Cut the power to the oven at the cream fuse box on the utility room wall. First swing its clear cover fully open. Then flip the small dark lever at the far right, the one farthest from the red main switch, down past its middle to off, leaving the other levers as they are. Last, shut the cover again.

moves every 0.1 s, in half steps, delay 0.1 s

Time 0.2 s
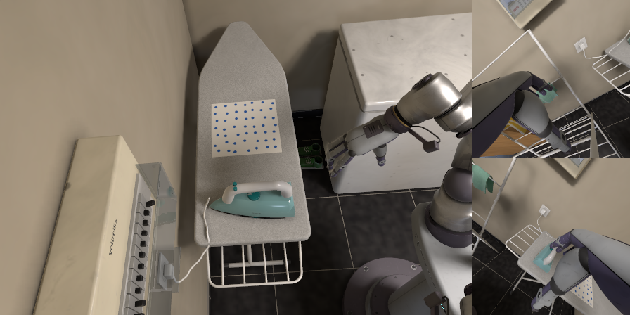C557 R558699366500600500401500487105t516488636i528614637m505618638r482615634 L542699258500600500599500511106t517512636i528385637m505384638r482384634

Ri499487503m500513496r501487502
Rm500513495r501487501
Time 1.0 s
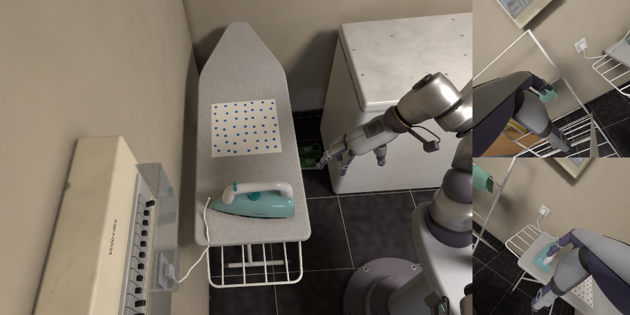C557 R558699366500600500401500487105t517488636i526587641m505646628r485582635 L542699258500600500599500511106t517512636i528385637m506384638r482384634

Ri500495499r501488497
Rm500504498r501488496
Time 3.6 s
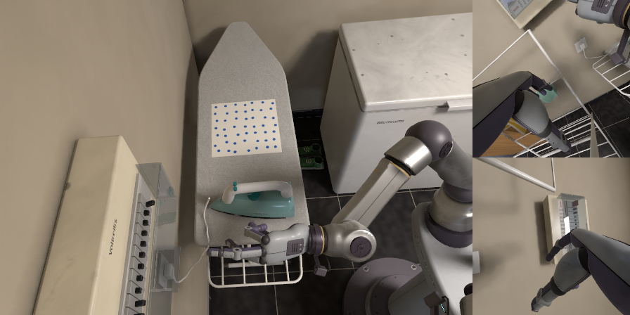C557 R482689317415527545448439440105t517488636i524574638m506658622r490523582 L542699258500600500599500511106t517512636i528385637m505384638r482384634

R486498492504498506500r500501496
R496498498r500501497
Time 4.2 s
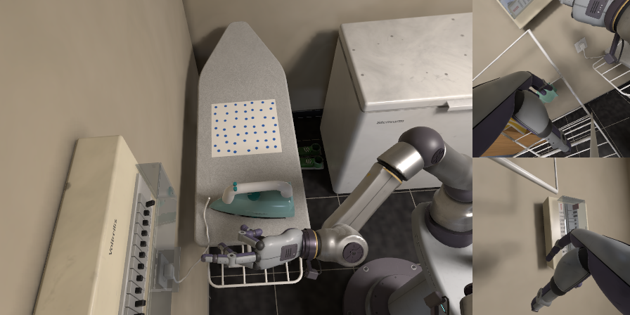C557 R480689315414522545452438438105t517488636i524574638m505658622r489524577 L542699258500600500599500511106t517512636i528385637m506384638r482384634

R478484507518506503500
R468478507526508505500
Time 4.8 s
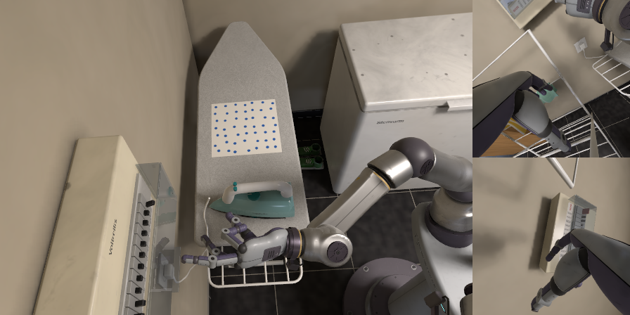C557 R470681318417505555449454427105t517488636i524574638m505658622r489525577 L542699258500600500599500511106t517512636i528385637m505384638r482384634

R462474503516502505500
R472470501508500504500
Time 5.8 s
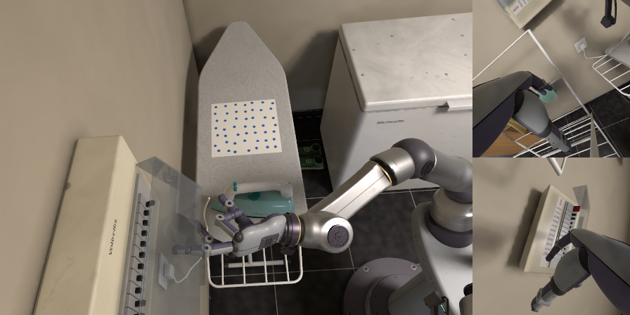C557 R471663319416497554453456424105t517488636i524574638m506661620r489525577 L542699258500600500599500511106t517512636i528385637m505384638r482384634

R556454502484494499500m500499500
R550438504484492499500m500493506
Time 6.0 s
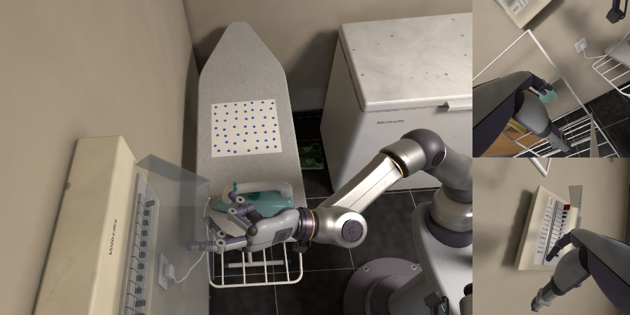C557 R477659319414500552455452425105t517488636i524574638m505664617r489525577 L542699258500600500599500511106t517512636i528385637m505384638r482384634

R534428505486492500500m500489509
R518420503486494500500
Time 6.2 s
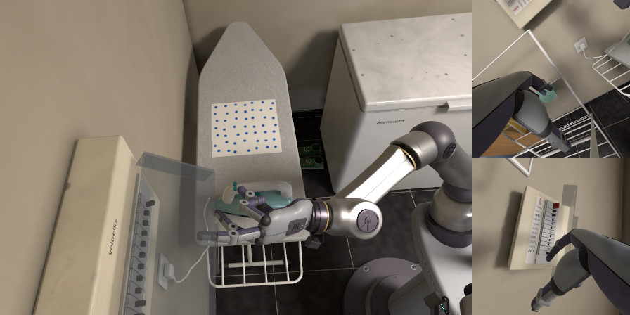C557 R482652319413503549457448426105t517488636i524574638m506659621r489525577 L542699258500600500599500511106t517512636i528385637m505384638r482384634

R500420504486494500500m500493506
R488432504488494500500m500498503
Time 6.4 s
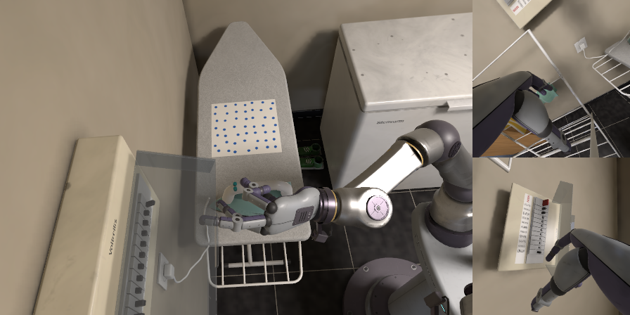C557 R484644320412505547458444428105t517488636i524574638m505653626r489525577 L542699258500600500599500511106t517512636i528385637m506384638r482384634

R480442507490494502500m500501501
R480456505m500507495
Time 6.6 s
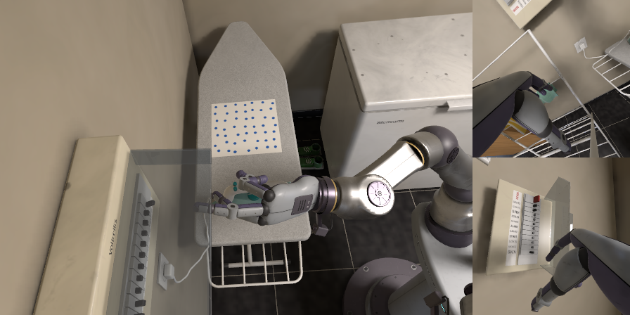C557 R482637320411507545460441430105t517488636i524574638m505651628r489525577 L542699258500600500599500511106t517512636i528385637m506384638r482384634

R482468507498496504500m500510492
R488480506m500506494
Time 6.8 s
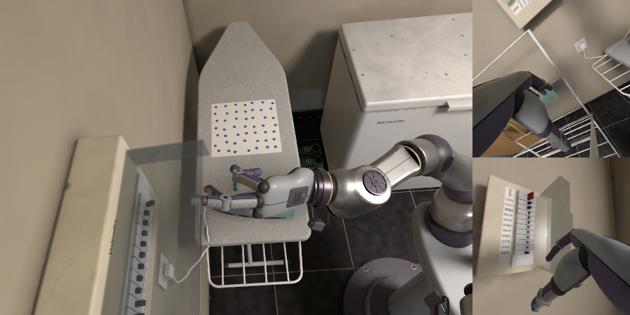C557 R480633321410507544461440430105t517488636i524574638m505654626r489525577 L542699258500600500599500511106t517512636i528385637m506384638r482384634

R492494510498500504500m500504495
R499514522496502502500m500504496
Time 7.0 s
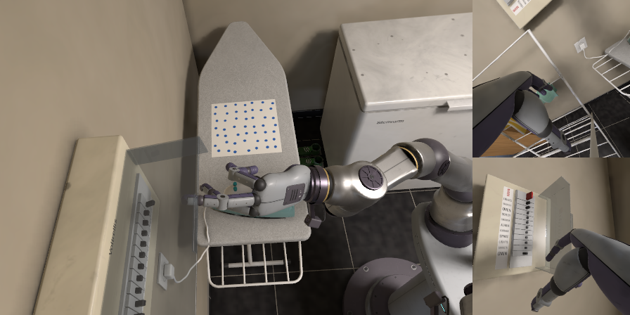C557 R479632321409506542463441429105t517488636i524574638m505654626r489525577 L542699258500600500599500511106t517512636i528385637m506384638r482384634

R499536534496504500500m500506494
R491556538498502498500
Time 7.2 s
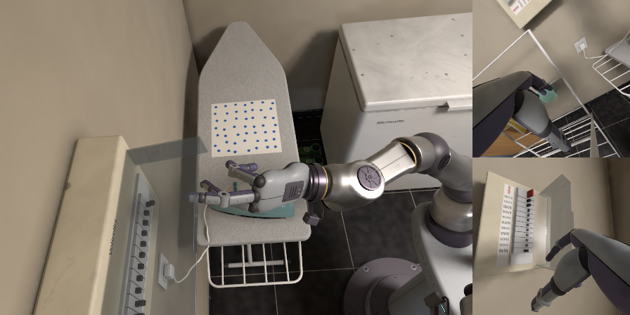C557 R479634324410506543462440430105t517488636i524574638m506658622r489525577 L542699258500600500599500511106t517512636i528385637m506384638r482384634

R479564539500502498500m500501500
R469554537500502498500m500499502
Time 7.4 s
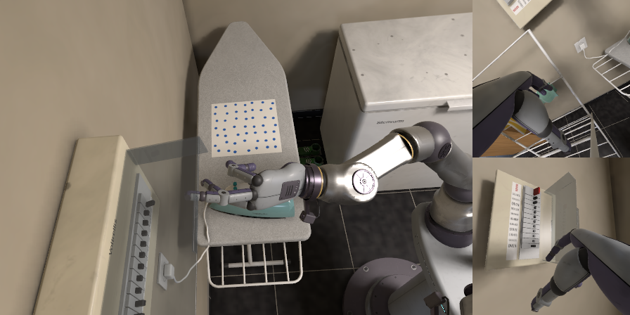C557 R478638327410506543462440430105t517488636i524574638m506659620r489525577 L542699258500600500599500511106t517512636i528385637m506384638r482384634

R461544523
R464532513m500498501
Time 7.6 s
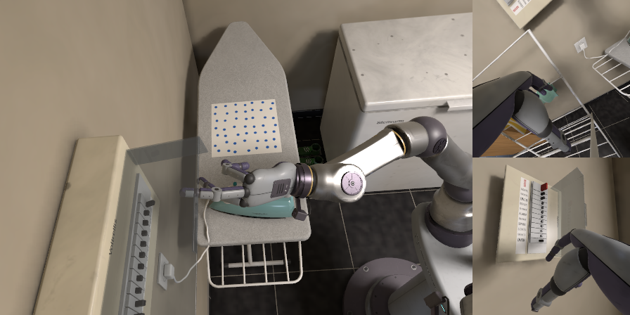C557 R474644331411507544461440430105t517488636i524574638m506659621r489525577 L542699258500600500599500511106t517512636i528385637m505384638r482384634

R470520505500502498500
R482510499
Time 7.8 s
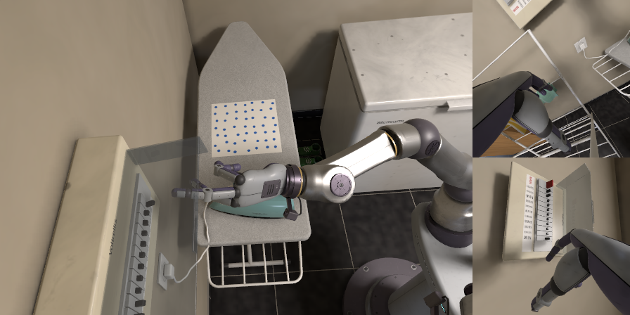C557 R470648333411507544461440430105t517488636i524574638m506658622r489525577 L542699258500600500599500511106t517512636i528385637m506384638r482384634

R492506500
hold
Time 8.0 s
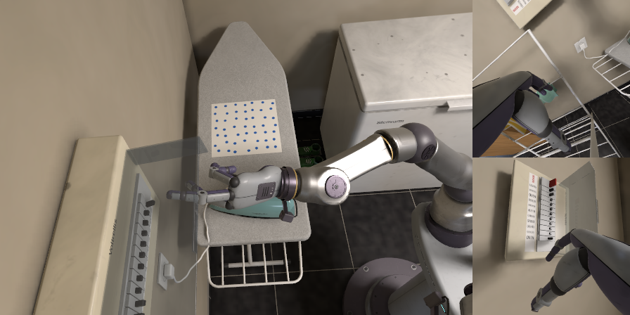C557 R468649332411508545460441430105t517488636i524574638m506657622r489525577 L542699258500600500599500511106t517512636i528385637m506384638r482384634

hold
hold
R482500501
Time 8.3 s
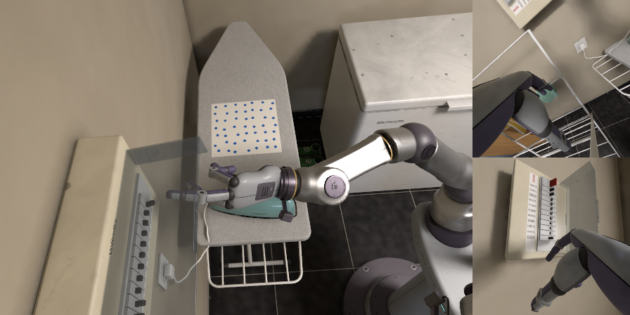C557 R468650333411508545460441430105t517488636i524574638m505657622r489525577 L542699258500600500599500511106t517512636i528385637m505384638r482384634

R464502501
R454506500
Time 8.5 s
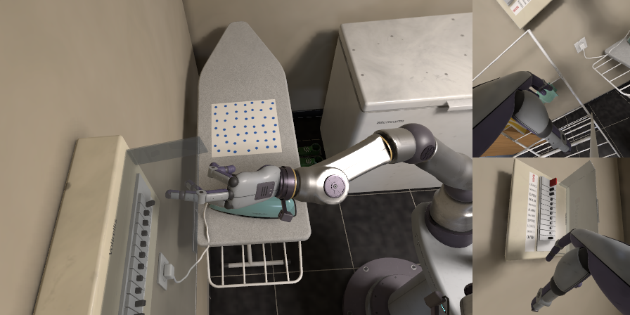C557 R467649333411508545460441430105t517488636i524574638m505657622r489525577 L542699258500600500599500511106t517512636i528385637m506384638r482384634

R458508499498498500500
R468516497
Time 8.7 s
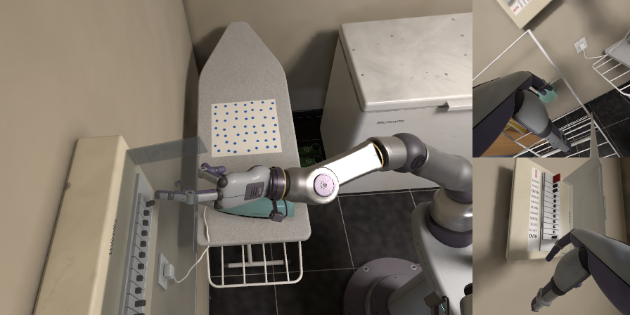C557 R462650333411508545460441430105t517488636i524574638m505657622r489525577 L542699258500600500599500511106t517512636i528385637m505384638r482384634

R480518499
R486522496502502500500
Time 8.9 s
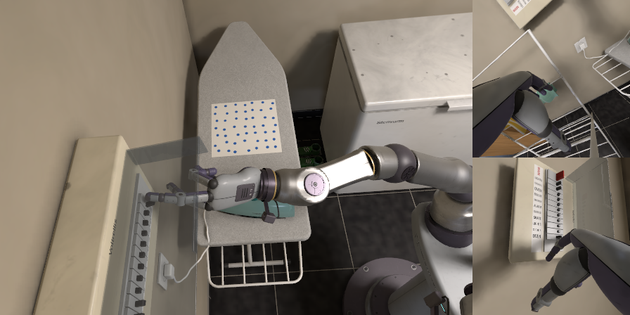C557 R458652333411509544460440431105t517488636i524574638m505657622r489525577 L542699258500600500599500511106t517512636i528385637m506384638r482384634

R490528498m500500502
R490536496m500496505
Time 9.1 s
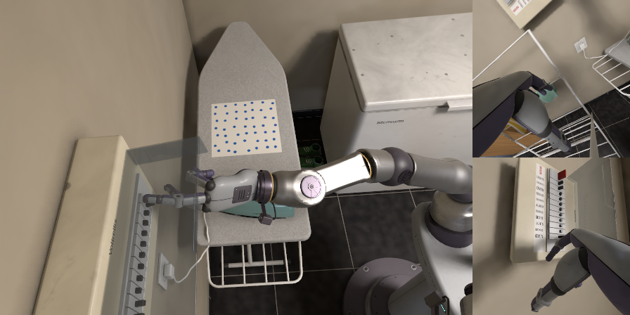C557 R457653333411508544460439431105t517488636i524574638m506659620r489525577 L542699258500600500599500511106t517512636i528385637m506384638r482384634

R490542494504502494500m500496505
R488548492m500489510
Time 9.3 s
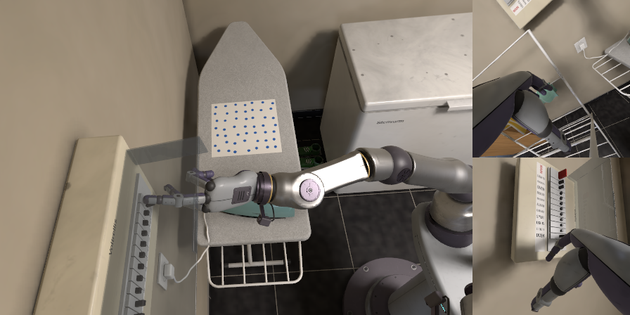C557 R457654333411507544461438432105t517488636i524574638m505664617r489525577 L542699258500600500599500511106t517512636i528385637m505384638r482384634

R488554492510504490500m500489510
R490556494
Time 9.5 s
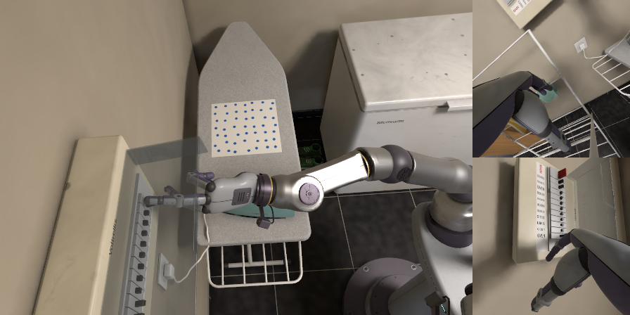C557 R457656333411508544462436433105t517488636i524574638m506665616r489525577 L542699258500600500599500511106t517512636i528385637m506384638r482384634

R498546500
R514536500510504488500
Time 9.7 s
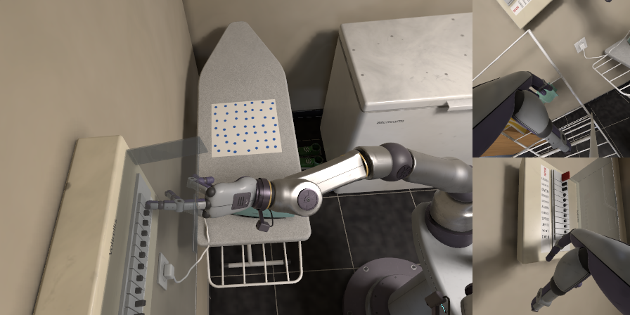C557 R456659332411507544462437433105t517488636i524574638m505664617r489525577 L542699258500600500599500511106t517512636i528385637m505384638r482384634

R532526499512504488500
R546508501
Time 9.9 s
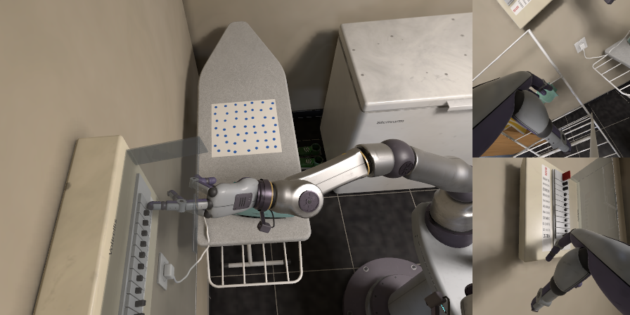C557 R458660333411508545460437434105t517488636i524574638m506667615r489525577 L542699258500600500599500511106t517512636i528385637m505384638r482384634

R556488502m500489510
R560466504m500495504
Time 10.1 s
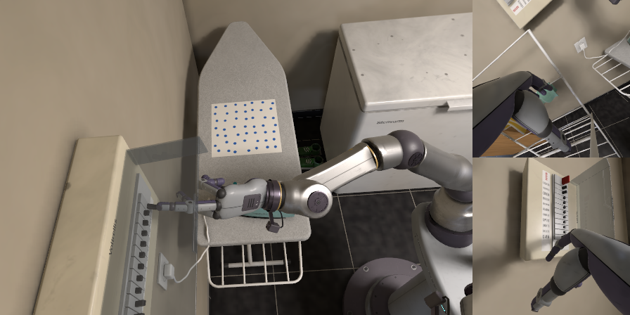C557 R462661332412510546458439432105t517488636i524574638m505659623r489525577 L542699258500600500599500511106t517512636i528385637m505384638r482384634

R552464502
R532476501502500498500
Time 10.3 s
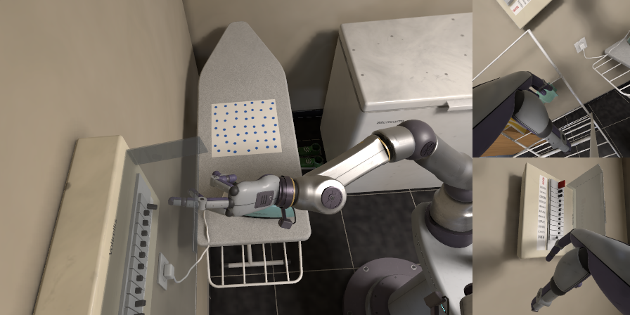C557 R469657333412509546457441431105t517488636i524574638m505655626r489525577 L542699258500600500599500511106t517512636i528385637m506384638r482384634

R518486501
R504496500500500500500
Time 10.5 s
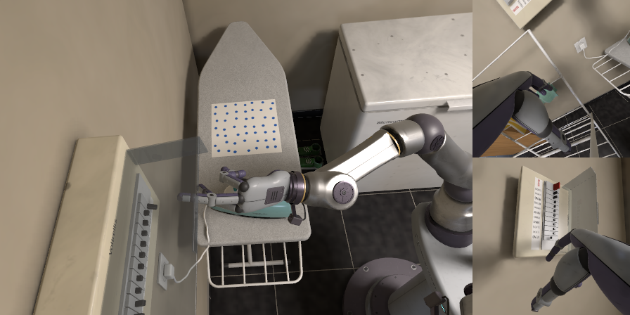C557 R473654333412510546457442431105t517488636i524574638m505654626r489525577 L542699258500600500599500511106t517512636i528385637m506384638r482384634

hold
R500500500
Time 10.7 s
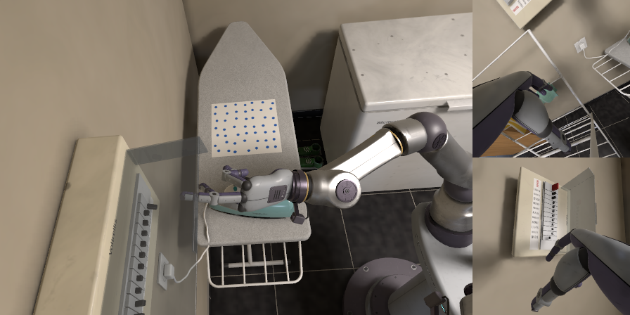C557 R474654333412510546457442431105t517488636i524574638m506654627r489525577 L542699258500600500599500511106t517512636i528385637m506384638r482384634

hold
R502498500
R516488499500498500500
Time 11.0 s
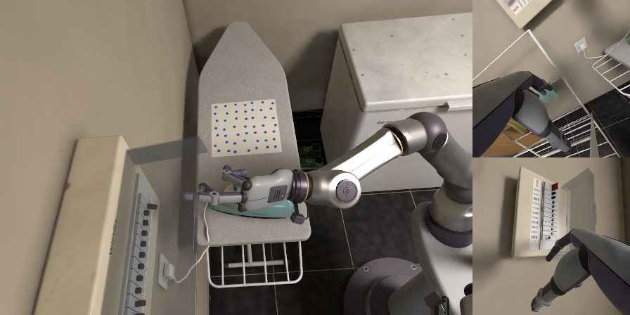C557 R474654333412510546457442431105t517488636i524574638m506654627r489525577 L542699258500600500599500511106t517512636i528385637m505384638r482384634

R534472497
R552456490500498500500
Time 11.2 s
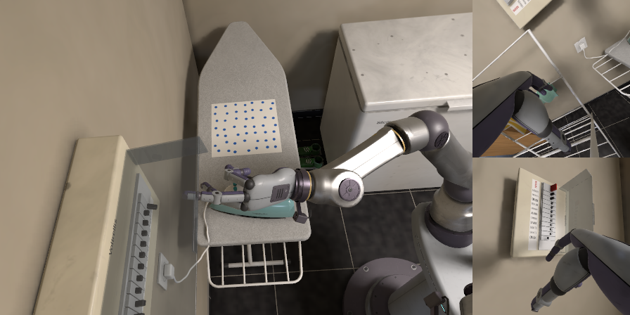C557 R475653333412510546458442431105t517488636i524574638m505654627r489525577 L542699258500600500599500511106t517512636i528385637m505384638r482384634

R557448482500498500500
R555438482500498500500
